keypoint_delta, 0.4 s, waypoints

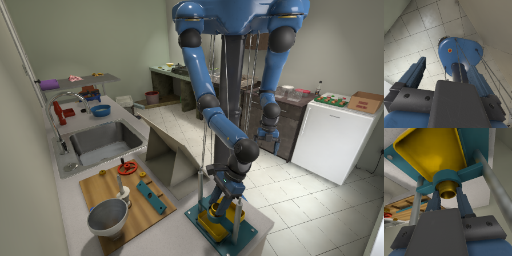R 75 527 429, -39 90 -17, 40 0 -92, 37. L 371 557 792, -2 99 -10, -98 0 21, 94. Base. Camera 634, -1 46 89, 100 2 0

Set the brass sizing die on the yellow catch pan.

R500505500495501512504501490 L500500500 B500500500
